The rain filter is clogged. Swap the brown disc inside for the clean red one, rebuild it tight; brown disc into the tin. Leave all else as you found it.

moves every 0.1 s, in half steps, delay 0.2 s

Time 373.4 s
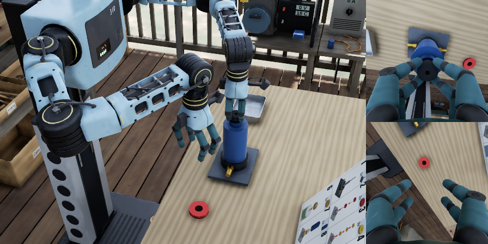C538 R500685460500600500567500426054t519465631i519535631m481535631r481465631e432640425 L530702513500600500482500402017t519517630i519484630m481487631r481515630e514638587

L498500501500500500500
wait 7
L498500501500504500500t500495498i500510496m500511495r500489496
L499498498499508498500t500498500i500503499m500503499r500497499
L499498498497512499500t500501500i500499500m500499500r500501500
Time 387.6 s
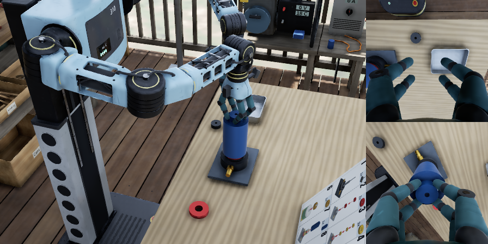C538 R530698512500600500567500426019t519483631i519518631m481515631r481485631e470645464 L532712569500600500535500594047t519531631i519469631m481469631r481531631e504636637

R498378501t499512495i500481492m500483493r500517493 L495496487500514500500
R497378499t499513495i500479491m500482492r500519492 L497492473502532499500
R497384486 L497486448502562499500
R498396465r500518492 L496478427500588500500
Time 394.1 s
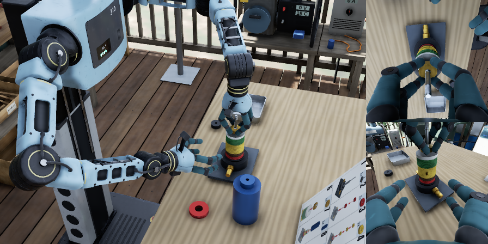C538 R508726496575536556560500420074t518455631i519545631m481545631r481455631e408671430 L531715513500600501402500520008t520512629i519488629m481493630r481511629e514640585

L495498498500350500500e499498498
L495498498500352500500
L495498498500360500500
L497498497499386498500e499494498
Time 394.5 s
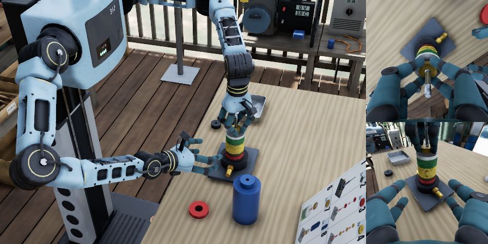C538 R507726496575536556560500420074t518455631i519545631m481545631r481455631e408671430 L530715513500600500423500436008t520512629i519488629m481493630r481511629e514640585

L497500497499416498500
L497500497499450498500
hold
hold
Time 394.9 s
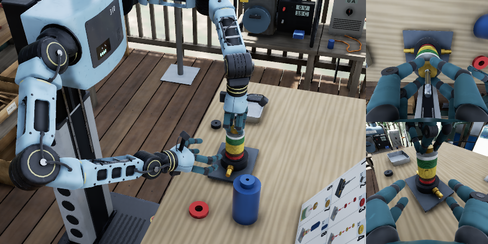C538 R507725496575536556560500420074t518455631i519545631m481545631r481455631e408671430 L530715513500600500477500403008t520512629i519488629m481493630r481511629e514639585

hold
hold
L498500501500500500500
hold
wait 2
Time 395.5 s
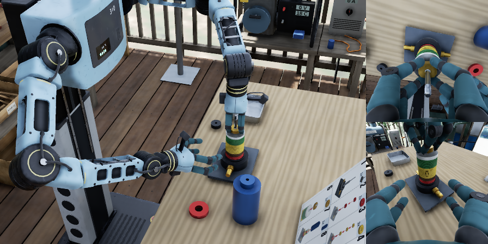C538 R507726496575536556560500420074t518455631i519545631m481545631r481455631e408671430 L530715513500600500484501401008t520512629i519488629m481493630r481511629e514639585

L498500501500500500500
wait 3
L497500499500506500500t499492497m500517491r500490495
L499500496498510501500t499497498i500507497m500509495r500495498
L499498496498512501500t499504500i500497500m500495499r500504501
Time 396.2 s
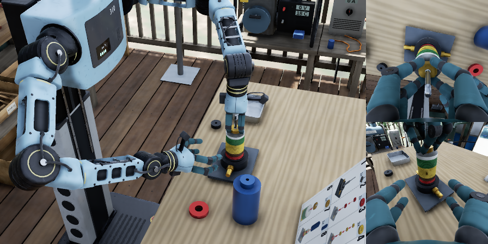C538 R507726496575536556560500420074t518455631i519545631m481545631r481455631e408671430 L530715513500600501483501401008t520512629i519488629m481493630r481511629e514639585

L499498496499516498500t499509502i500491502m500487501r500509503
L499500498499528498500t499509502i500491502m500486501r500510503
L498500501500548500500t499507502i500492502m500488501r500509502
L499500503500578500500t499502501i500496501r500504501
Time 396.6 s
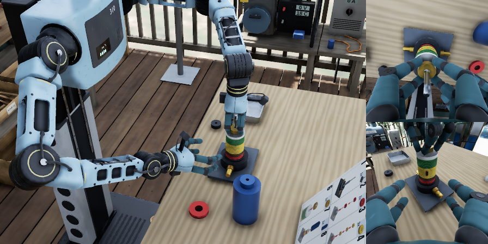C538 R507726496575536556560500420074t518455631i519545631m481545631r481455631e408671430 L530715512500600500474500404022t519520631i519481631m481483631r481518631e514639584

L499500503500608500500i500499500m500499500r500501500e500500500
L499500503500630500500t500499500
L498500501500638500500
L498500501500642500500e500500500
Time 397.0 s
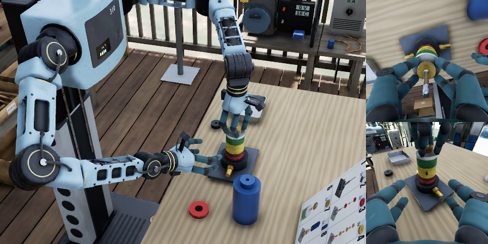C538 R507726496575536556560500420074t518455631i519545631m481545631r481455631e408671430 L530715513500600500433500426028t518522632i519478631m481477631r481522631e514640585

L499500503500642500500m500501500
L499500503500644500500
L499500503500644500500e500498500
L498500501500644500500
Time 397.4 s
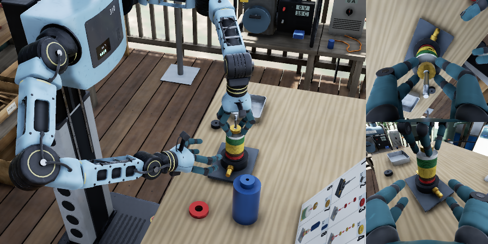C538 R507726496575536556560500420074t518455631i519545631m481545631r481455631e408671430 L530715513500600500401500511027t518521632i519478631m481478631r481522631e514640585

L498500501500642500500
L498502501500642500500
L499500503500642500500e501502502
L499500503500644500500
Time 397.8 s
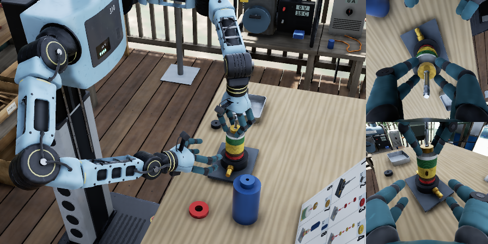C538 R507726496575536556560500420074t518455631i519545631m481545631r481455631e408671430 L530715513500600500443500582027t518521632i519478631m481479631r481522631e514641585

L498500501500644500500e499498498
L500500500502644499500
L498500501502642499500
L498502501500642500500e499500498
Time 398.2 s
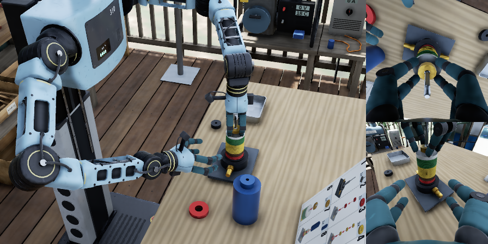C538 R507725496575536556560500420074t518455631i519545631m481545631r481455631e408671430 L530715513500600500525500597027t518521632i519478631m481479631r481522631e514640585

L498500501500644500500
L499500503500644500500
L499500503500642500500e501500502
L499500503500640500500
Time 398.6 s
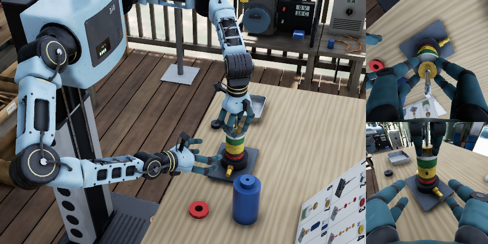C538 R507726496575536556560500420074t518455631i519545631m481545631r481455631e408671430 L530715512500600500590500544027t518521632i519478631m481479631r481522631e514641585

L498500501500634500500
L498500501499610498500e500496500
L498500501499580498500
L499500503500544500500
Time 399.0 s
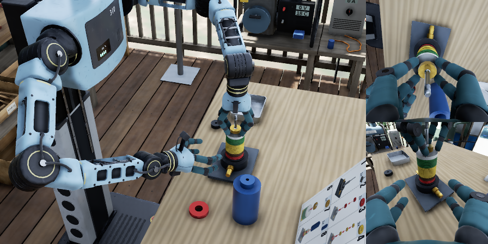C538 R507726496575536556560500420074t518455631i519545631m481545631r481455631e408671430 L530715513500600500595500467027t518521632i519478631m481479631r481522631e514641585

L498500501500520500500
hold
L498500501
hold
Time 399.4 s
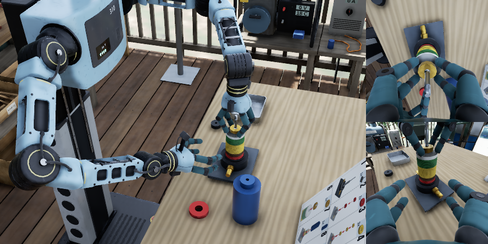C538 R507726496575536556560500420074t518455631i519545631m481545631r481455631e408671430 L530715512500600500586500449027t518521632i519478631m481479631r481522631e514641585

hold
hold
L499500503
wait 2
L499500503500496500500t500494500i500505500m500505500r500494500
L499500503500492500500
L499500503500488500500t500494500i500505500m500506500r500494500
L499500503500488500500t500494500i500505500m500506500r500494500
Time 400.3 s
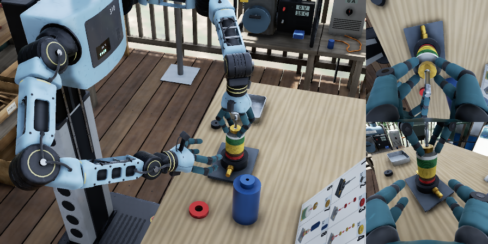C538 R507726496575536556560500420074t518455631i519545631m481545631r481455631e408671430 L530715513500600500587500450022t518518632i519480631m481481631r481519631e514641585

L498500501500490500500t500498500i500505500m500506500r500494500
L498500501500488500500i500505500m500506500r500499500
L496500501500474500500t500498499i500501500m500502499r500498499
L498500501500454500500t500492497i500507497m500507496r500491496
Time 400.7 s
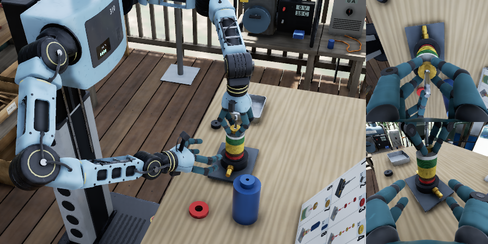C538 R507726496575536556560500420074t518455631i519545631m481545631r481455631e408671430 L530715513500600500590500456013t519514632i519485631m481486632r481514632e514641585

L499500503500422500500t500487495i500512494m500514493r500484493
L498500501500392500500t500485494i500517492m500518491r500480491e499496498
L497500503500372500500m500518492r500482492
L496498501500362500500
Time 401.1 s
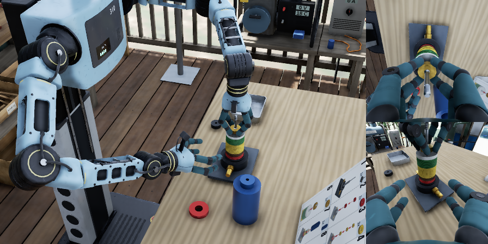C538 R507726496575536556560500420074t518455631i519545631m481545631r481455631e408671430 L530715513500600500599500487008t519512631i519488631m481487631r481512631e514641585

L497498503500358500500t499491496e501500502
L497498503500358500500
L497498503500358500500e500492500
L497498503500358500500
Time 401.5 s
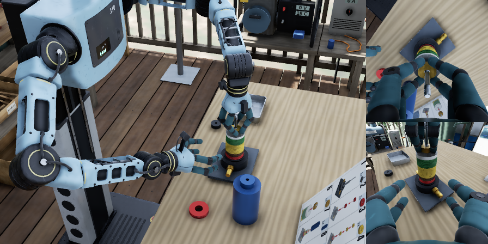C538 R507726496575536556560500420074t518455631i519545631m481545631r481455631e408671430 L530715513500600500577500563004t520509630i519489630m481489630r481511630e514641585

L497498503499356498500
L497498503499356498500
L496498501500358500500e500500500
L496498501498358501500
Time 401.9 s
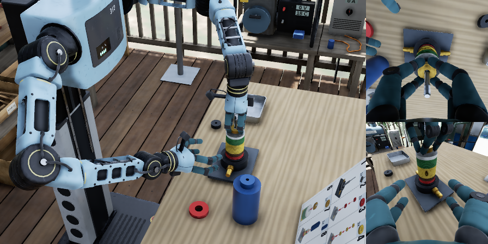C538 R507726496575536556560500420074t518455631i519545631m481545631r481455631e408671430 L530715513500600500503500600004t520509630i519489630m481489630r481511630e514640585

L496498501498358501500e500496500
L496498501498358501500
L496498501500358500500e499492498
L496498501500356500500
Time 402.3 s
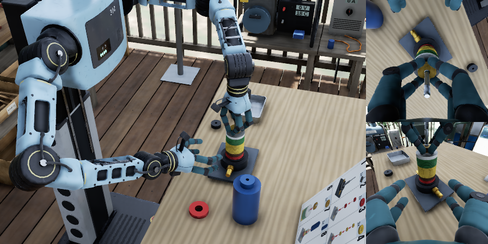C538 R508726496575536556560500420074t518455631i519545631m481545631r481455631e408671430 L530715513500600500427500568004t520508630i519489630m481489630r481511630e514640585

L496498501499356498500
L496498501499358498500
L496498501500358500500e500496500
L496498501500358500500
